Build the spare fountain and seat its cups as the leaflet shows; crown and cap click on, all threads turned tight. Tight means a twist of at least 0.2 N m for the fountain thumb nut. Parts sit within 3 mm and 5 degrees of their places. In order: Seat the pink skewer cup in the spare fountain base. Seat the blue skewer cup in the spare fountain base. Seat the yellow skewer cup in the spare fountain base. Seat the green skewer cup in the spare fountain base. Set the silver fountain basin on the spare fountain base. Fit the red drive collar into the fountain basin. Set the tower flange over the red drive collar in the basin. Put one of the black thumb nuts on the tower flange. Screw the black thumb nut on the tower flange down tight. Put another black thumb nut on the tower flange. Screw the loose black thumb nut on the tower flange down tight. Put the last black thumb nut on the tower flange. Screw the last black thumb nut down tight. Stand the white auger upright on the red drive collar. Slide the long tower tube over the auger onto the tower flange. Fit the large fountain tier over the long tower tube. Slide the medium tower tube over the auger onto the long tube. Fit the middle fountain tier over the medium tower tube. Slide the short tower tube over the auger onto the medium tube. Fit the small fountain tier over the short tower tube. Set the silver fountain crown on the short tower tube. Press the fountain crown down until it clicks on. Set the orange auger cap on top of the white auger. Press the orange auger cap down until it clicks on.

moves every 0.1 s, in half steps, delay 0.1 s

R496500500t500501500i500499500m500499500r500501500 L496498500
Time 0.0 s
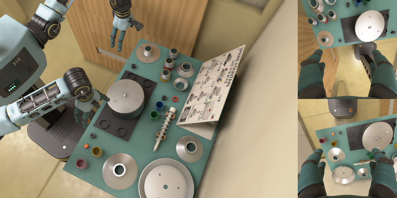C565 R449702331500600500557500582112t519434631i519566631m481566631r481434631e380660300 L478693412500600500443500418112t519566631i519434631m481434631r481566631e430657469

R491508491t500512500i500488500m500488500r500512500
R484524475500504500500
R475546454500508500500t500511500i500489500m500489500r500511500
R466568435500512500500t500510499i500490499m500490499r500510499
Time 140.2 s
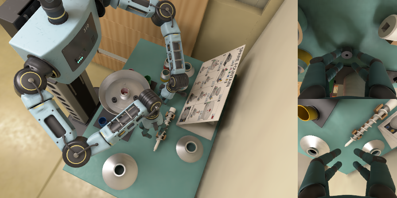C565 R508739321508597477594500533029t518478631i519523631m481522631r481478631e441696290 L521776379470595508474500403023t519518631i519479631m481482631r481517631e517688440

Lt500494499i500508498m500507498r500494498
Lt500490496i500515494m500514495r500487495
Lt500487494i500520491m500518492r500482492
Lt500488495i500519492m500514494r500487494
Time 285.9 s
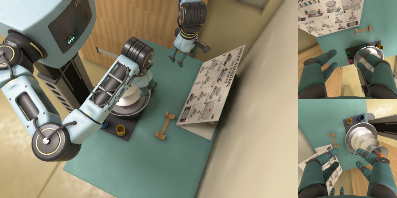C565 R495677342498600508425493566043t519470631i519529631m481529631r481470631e444638284 L535682379500600499436500423050t519533631i519467631m481466631r481533631e519620454

R556520401497548501500
R555520402496546503500t500501500m500499500r500501500
R546516418496536503500
R535512437497524501500
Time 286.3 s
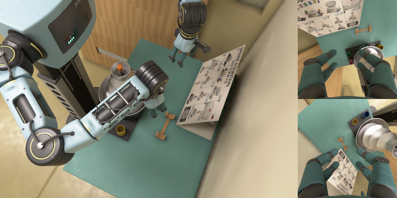C565 R504680326499600508445493583042t519471631i519529631m481529631r481471631e441640282 L535682379500600499436500423050t519533631i519467631m481466631r481533631e519620454

R521508463
hold
hold
hold
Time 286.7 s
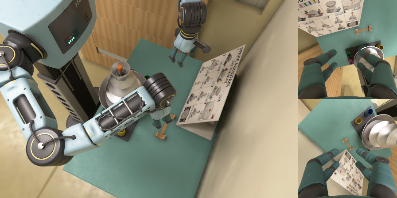C565 R508682319499600508452493587041t519472631i519529631m481528631r481472631e440640282 L535682379500600500436500423050t519533631i519467631m481466631r481533631e519620454

R499498502500500500500
hold
hold
hold
R496500503
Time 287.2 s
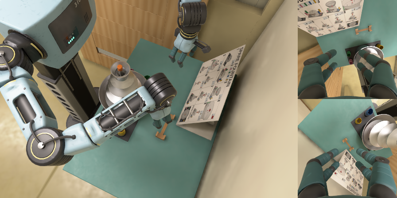C565 R508682319499600508452493587041t519472631i519529631m481528631r481472631e441640282 L535682379500600500436500423050t519533631i519467631m481466631r481533631e519620454

hold
hold
hold
hold
hold
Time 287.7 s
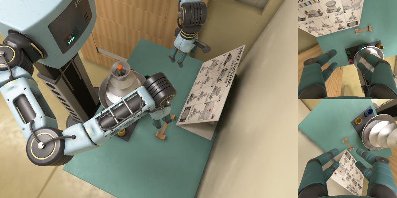C565 R508682320499600508452493587041t519472631i519529631m481528631r481472631e441640282 L535682379500600500436500423050t519533631i519467631m481466631r481533631e519620454

hold
hold
hold
hold
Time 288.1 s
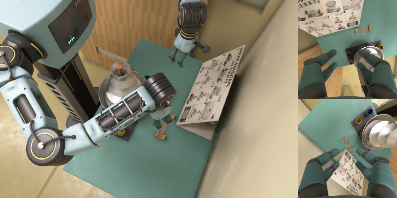C565 R508682320499600508452493587041t519472631i519529631m481528631r481472631e441640282 L535682379500600500436500423050t519533631i519467631m481466631r481533631e519620454

hold
hold
hold
hold
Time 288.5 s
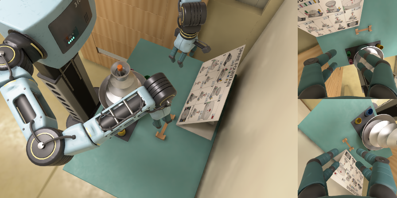C565 R508682320499600508452493587041t519472631i519529631m481528631r481472631e441640282 L535682379500600500436500423050t519533631i519467631m481466631r481533631e519620454

done
